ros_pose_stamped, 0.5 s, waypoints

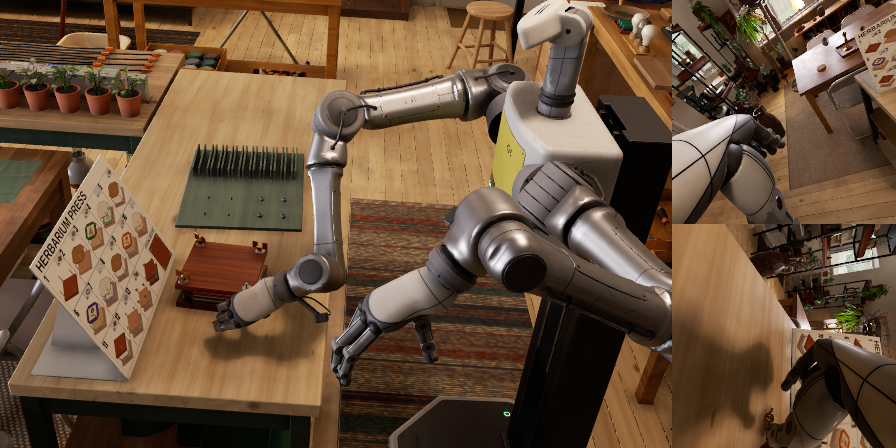R 667 130 37, 50 -51 -70, 74 67 4, 28, tips 14 20 134, 16 81 136, 7 47 80, -11 43 71. L 403 615 408, 0 0 -100, -97 -26 0, 104, tips 9 10 133, 25 -112 135, 6 -113 135, -11 -113 131. Base. Camera 507 1358 1107, -3 -83 -55, -100 0 6
right_pose: {position: {x: 0.6666, y: 0.1295, z: 0.0370}, orientation: {x: 0.383, y: 0.839, z: -0.140, w: 0.359}}
right_gripper: {position: 0.0280}
right_thumb: {thumb_x: 0.0136, thumb_y: 0.0200, thumb_z: 0.1339}
right_index: {index_x: 0.0163, index_y: 0.0814, index_z: 0.1355}
right_middle: {middle_x: 0.0066, middle_y: 0.0471, middle_z: 0.0804}
right_ring: {ring_x: -0.0107, ring_y: 0.0433, ring_z: 0.0715}
left_pose: {position: {x: 0.4033, y: 0.6149, z: 0.4076}, orientation: {x: 0.794, y: -0.608, z: 0.001, w: 0.002}}
left_gripper: {position: 0.1037}
left_thumb: {thumb_x: 0.0088, thumb_y: 0.0099, thumb_z: 0.1331}
left_index: {index_x: 0.0249, index_y: -0.1124, index_z: 0.1349}
left_middle: {middle_x: 0.0065, middle_y: -0.1126, middle_z: 0.1353}
left_ring: {ring_x: -0.0114, ring_y: -0.1132, ring_z: 0.1313}
base: {forward: 0.0000, left: 0.0000, turn_left: 0.000}

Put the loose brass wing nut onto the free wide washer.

right_pose: {position: {x: 0.6858, y: 0.1079, z: 0.0135}, orientation: {x: 0.383, y: 0.838, z: -0.137, w: 0.363}}
right_gripper: {position: 0.0274}
right_thumb: {thumb_x: 0.0137, thumb_y: 0.0201, thumb_z: 0.1339}
right_index: {index_x: 0.0163, index_y: 0.0813, index_z: 0.1353}
right_middle: {middle_x: 0.0066, middle_y: 0.0471, middle_z: 0.0799}
right_ring: {ring_x: -0.0107, ring_y: 0.0433, ring_z: 0.0716}
left_pose: {position: {x: 0.4032, y: 0.6147, z: 0.4081}, orientation: {x: 0.794, y: -0.608, z: 0.001, w: 0.002}}
base: {forward: 0.0001, left: -0.0001, turn_left: 0.000}
